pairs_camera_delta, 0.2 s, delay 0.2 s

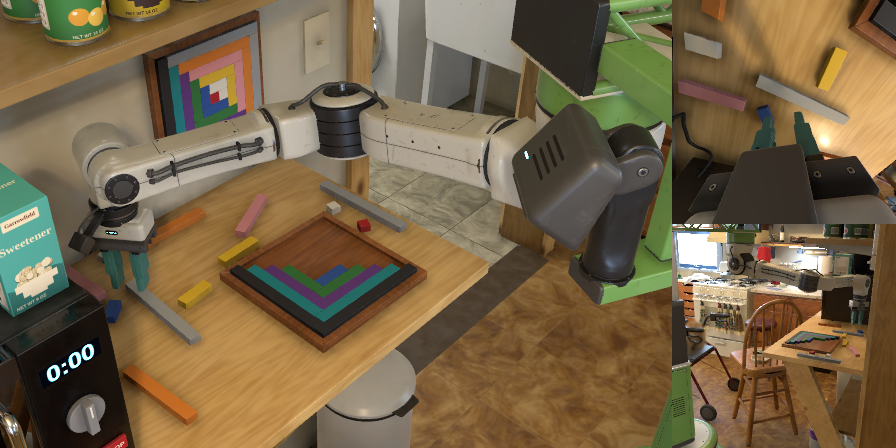R -319 85 1319, 3 81 58, 99 7 -15, 30. Base. Camera 1921, 0 -80 -60

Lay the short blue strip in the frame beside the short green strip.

position x=-36 y=+16 z=+5 rotation rx=+1.1 ry=-4.3 rz=-1.2 | base forward=+0 left=+0 turn_left=+0.0
